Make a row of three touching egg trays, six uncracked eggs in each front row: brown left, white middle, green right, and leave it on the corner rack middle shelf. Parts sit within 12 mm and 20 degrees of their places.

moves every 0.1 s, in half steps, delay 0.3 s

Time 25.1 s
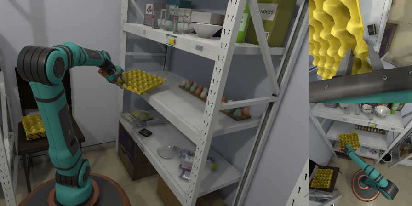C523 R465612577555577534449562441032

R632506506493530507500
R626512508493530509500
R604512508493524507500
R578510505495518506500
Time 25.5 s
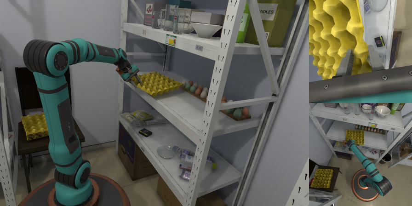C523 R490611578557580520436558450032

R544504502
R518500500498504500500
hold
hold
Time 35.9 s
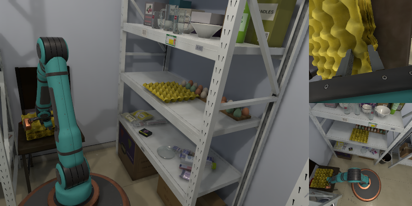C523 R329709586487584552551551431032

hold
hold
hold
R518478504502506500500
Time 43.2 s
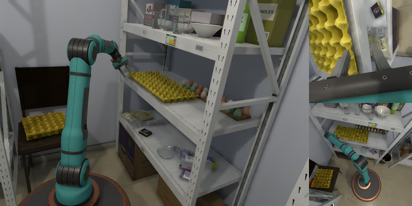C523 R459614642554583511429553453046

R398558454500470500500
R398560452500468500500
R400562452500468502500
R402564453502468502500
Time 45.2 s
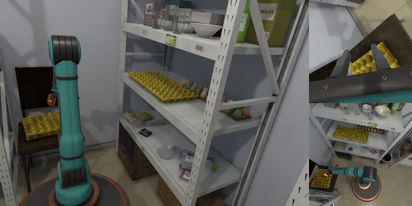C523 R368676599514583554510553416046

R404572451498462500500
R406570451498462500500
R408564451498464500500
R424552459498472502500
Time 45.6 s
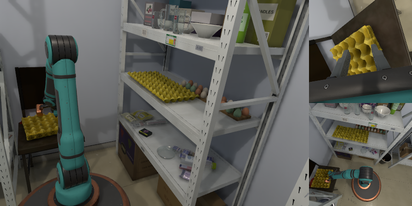C523 R351689590502583555530552420046

R445538469498478502500
R469520483
hold
hold
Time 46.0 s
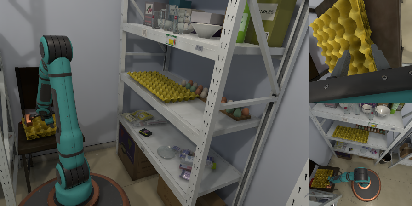C523 R334702581491584554547551428046

hold
hold
hold
R504498502
hold
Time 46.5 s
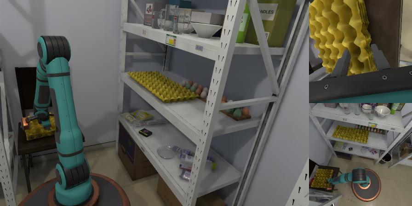C523 R330704579487584553551551431046

hold
R502496500
hold
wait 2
R499514508
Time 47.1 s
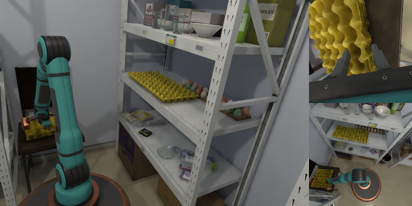C523 R331705579487584553551551431046

R496532518
R496544526
R495544528
R496538526
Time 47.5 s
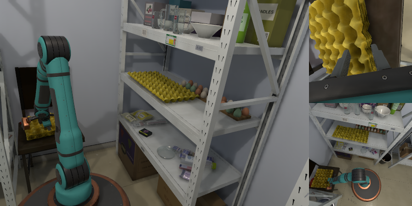C523 R331706580487584553551551431046

R496532522
R499518512
hold
R502498500
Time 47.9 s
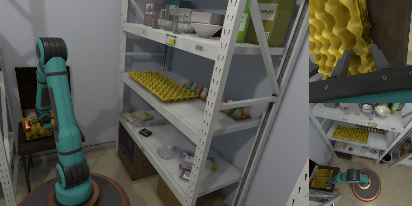C523 R329714585487584552551551431046

R500498500502500500497
R500498500
hold
R502496498500500500497
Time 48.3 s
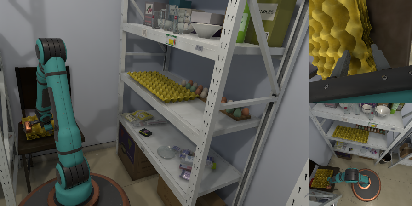C523 R329716586487584553551551431046

hold
R502498500500500500497
hold
R502498500500500500497
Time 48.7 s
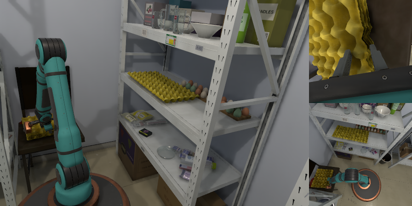C523 R329716586487584553551552431040

hold
R500498498500500500497
R500498498
R500498498500500500497
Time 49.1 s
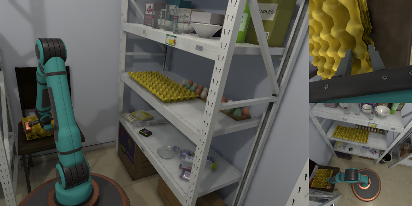C523 R329716587487584553551551431035

hold
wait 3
R502482500
R502466500
R502444500
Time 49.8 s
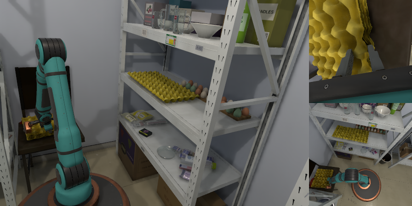C523 R329716586488584553551551431032

R500432498
R500436498
R500450498
R502472500
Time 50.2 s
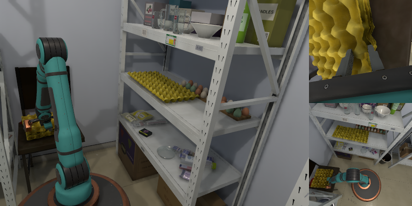C523 R329711587488584553551551431032

hold
hold
hold
R517478494502506502500
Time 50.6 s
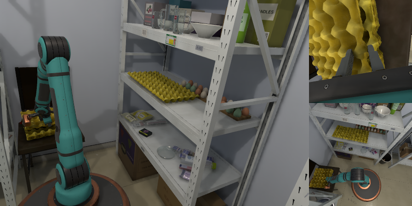C523 R329702586488584553551551431032

R535456487504512502500
R560428480506518505500
R575412473506522505500
R585404470506526505500
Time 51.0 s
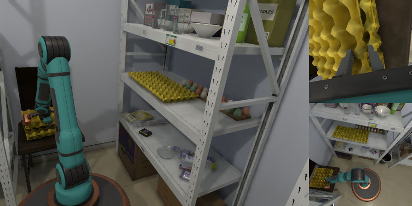C523 R330701586488584553549551430032

R587402468506528503500
R592404466506528501500
R592404464506528501500
R592406462506528503500
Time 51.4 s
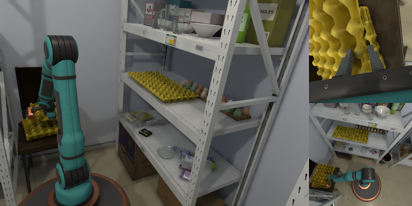C523 R344685581494582557538555425032

R594408463506528503500
R596412461506528501500
R596414459506528501500
R599416455506528501500
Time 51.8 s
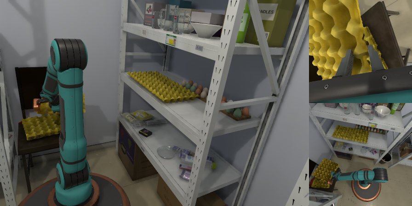C523 R361668575503580560523558422032

R599416453506528499500
R601418451506528499500
R601422451506528499500
R603426449504528498500
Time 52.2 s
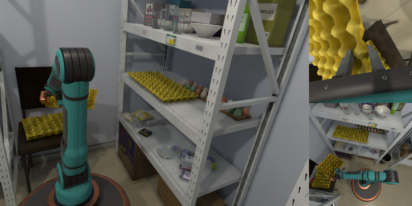C523 R378653567513578561509560421032

R605428448504528498500
R606430444504528498500
R608434442504528498500
R608438442504528498500
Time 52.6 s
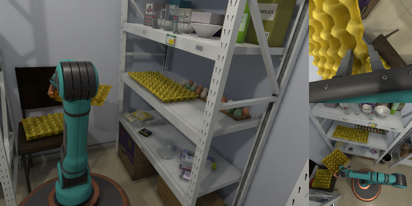C523 R397639559524577560495562422032

R610442444504528498500
R614444446504528496500
R614448446502528496500
R609452450502526496500
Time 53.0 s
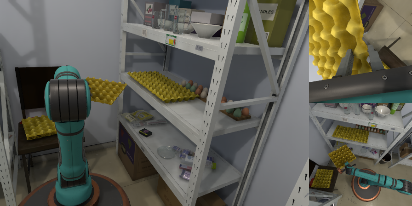C523 R416628548534576556482564425032

R605458454500524498500
R600464459500522498500
R596468463500520498500
R592470464500520498500
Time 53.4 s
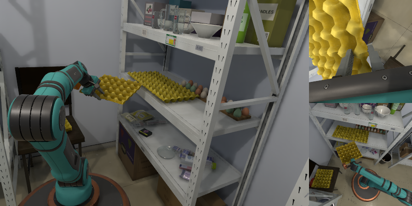C523 R436619539543575551470565430032

R592472464500520498500
R592474466500518498500
R592476466500518498500
R591476468500518498500
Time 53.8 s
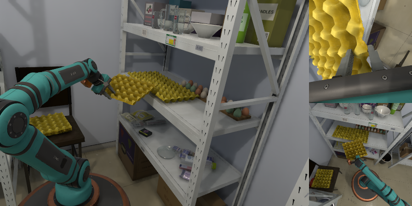C523 R453614531548575545462564434032

R593478469498518498500
R595480469498518498500
R600480467498518498500
R604480466498520500500
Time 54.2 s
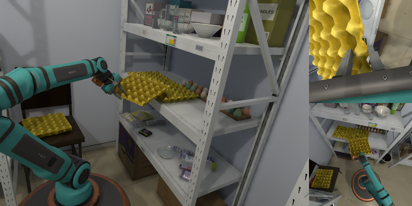C523 R469610525553575540455564438032

R612480462498520500500
R622482461498522500500
R629482458498522500500
R633484458498522500500
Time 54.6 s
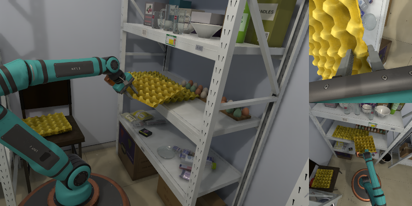C523 R486606519556576533448563443032

R634486458496522502500
R634490460496522502500
R634500466496522504500
R633512474496522504500
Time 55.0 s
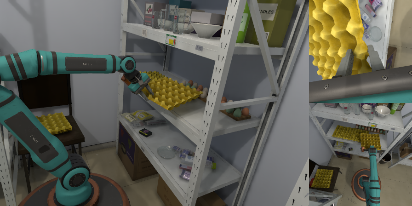C523 R508603512559577525440562450032

R630530490493520507500
R620544503491518509500
R597550513491514511500
R567546514493508509500
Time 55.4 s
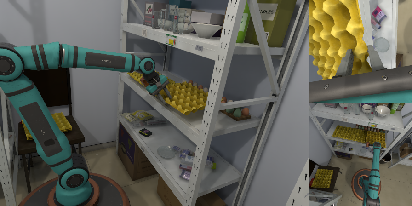C523 R532604507559579515432559457032

R535528511
R514512503
hold
hold
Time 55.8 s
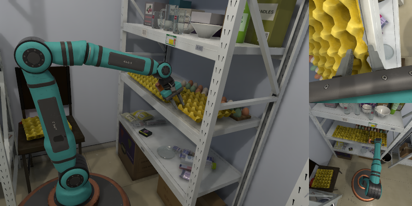C523 R548613509554584506425551459032

hold
hold
R496498498
hold
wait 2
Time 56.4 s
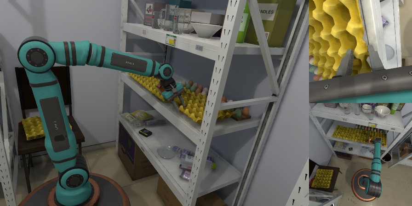C523 R549614510554584506425551459032

R500510502
R501522506
R503528510
R501522512
R499512512
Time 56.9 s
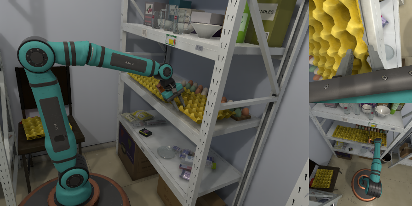C523 R549614510554584506425551459032

R495504510
hold
R496496500500500500514
R498496498
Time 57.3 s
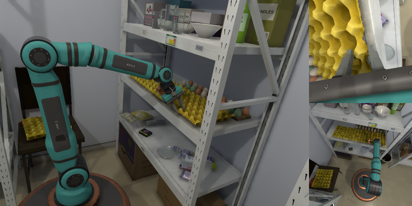C523 R549619512554584506425551459032

hold
hold
hold
R498498498
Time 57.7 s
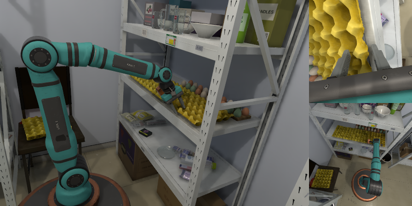C523 R549619513554584506425551459046

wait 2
R486480497
R476460496500502500507
R468442497502502502500
R472440499505504507500
R495458506515508515500
R523482512522514522500
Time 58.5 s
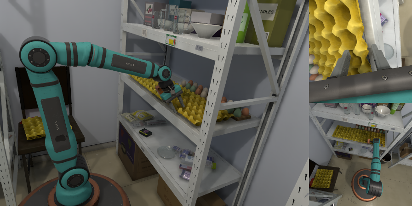C523 R548618513554584506424551459046

R542500518526518527500
R546504522528518525500
R546502520530520523500
R546500520530520521500
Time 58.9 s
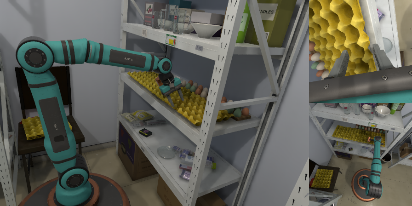C523 R545608514548587510419548467053

R550500521530520519500
R556498525531522517500
R563496530533524517500
R569494533533524515500
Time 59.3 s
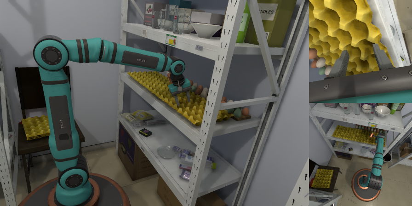C523 R554609519535591521409539486053

R577492533531524513500
R583492536529526511500
R591490539529528511500
R599490541529530509500
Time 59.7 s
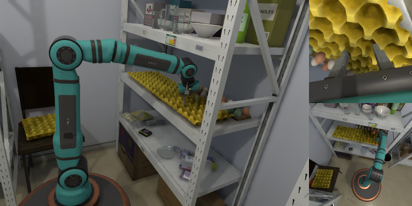C523 R564609523530590532405530504053

R604488544529530507500
R608486544529530507500
R612484547530530505500
R614484547528530505500
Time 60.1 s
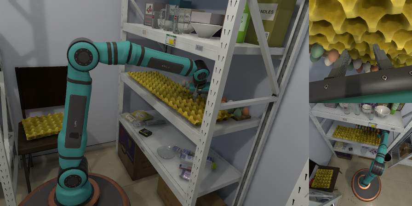C523 R582608532529584545406518527053

R614486547526530502500
R608488544524528502500
R587498534518520500500
R560508524510512499500
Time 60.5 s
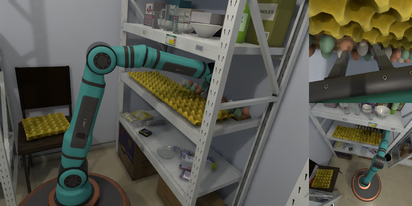C523 R603606541535577553412507547053

R529508513
R510502505
hold
hold
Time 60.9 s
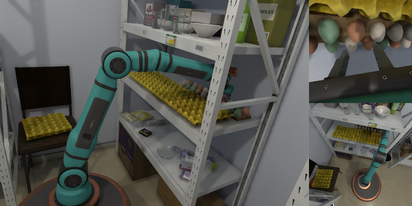C523 R620606548541571557420499559053

R498520498
R498540498500500498497
R498552498
R498546498500500500497
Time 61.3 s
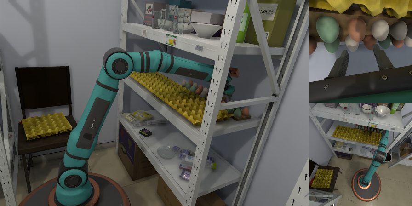C523 R621607549542571557420500560053

R496530498
R498516498500500500497
hold
R498498498500500500497
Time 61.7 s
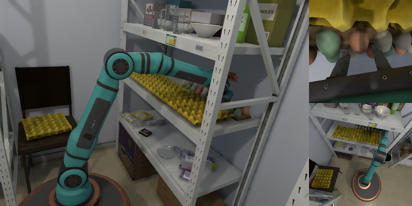C523 R621615549543571557420500560048

hold
R498496498500500500497
hold
hold
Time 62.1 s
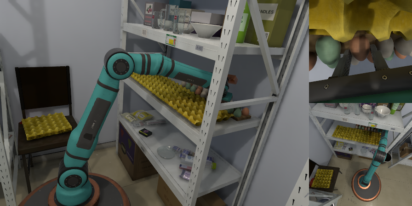C523 R621617549542571557420500560042

hold
hold
R498496496
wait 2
R498474496
R496450498
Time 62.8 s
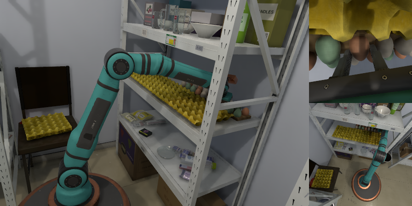C523 R621617549542571557420500560041

R485420505500496500500
R470412517500492500500
R440434537500484500500
R413468554500478500500
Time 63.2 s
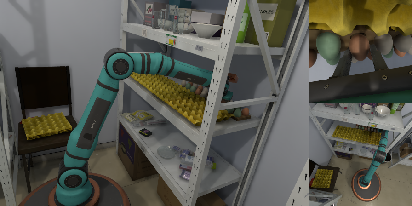C523 R621614548542571557420500560041

R393490564500472500500
R389498568502470500500
R387498568502470500500
R387498568502470500500
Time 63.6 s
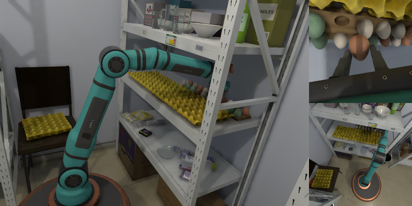C523 R612602554537571560415500553041

R387498568500470500500
R387498568500470500500
R387498568500470500500
R387498566502470502500
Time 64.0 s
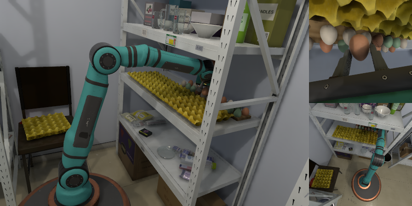C523 R591602567526571566407500536041

R387498566502470502500
R387498566502470502500
R387498566500470500500
R389498566500470500500
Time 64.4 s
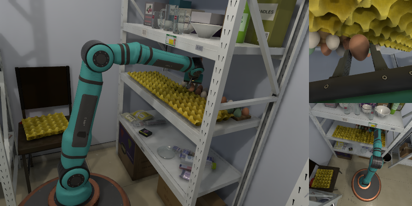C523 R571603580514571569402501519041

R387498566500470500500
R387498566502470502500
R387496566502470502500
R387496566502470502500
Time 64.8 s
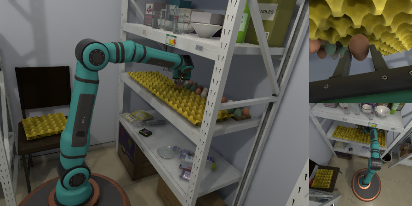C523 R551603592501571570400501500041

R388498564500470500500
R388498564500470500500
R388498564500470500500
R390498564502470502500
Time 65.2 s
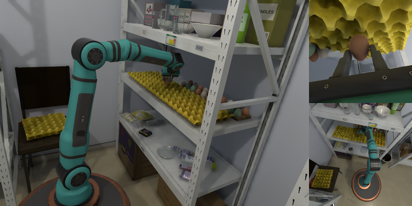C523 R530603605487571569402500482041

R394506560502472502500
R406516555502474502500
R436538536
R470554517500492500500
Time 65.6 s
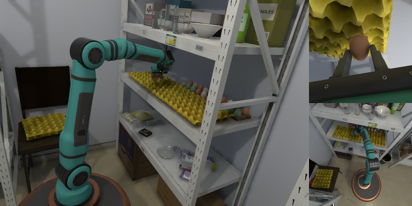C523 R513603615477571566406501466041

R492558501
R498546498
R498526498
hold
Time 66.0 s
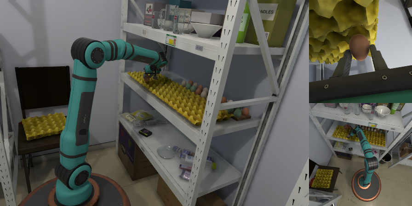C523 R497609624467571562412500453041

hold
hold
R498498498500500500512
hold
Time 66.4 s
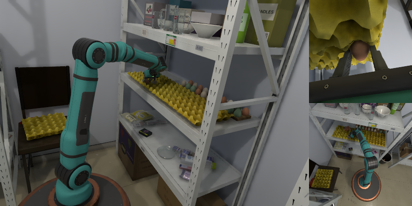C523 R497616624467571562412500453041

hold
hold
R500492498
R500472498
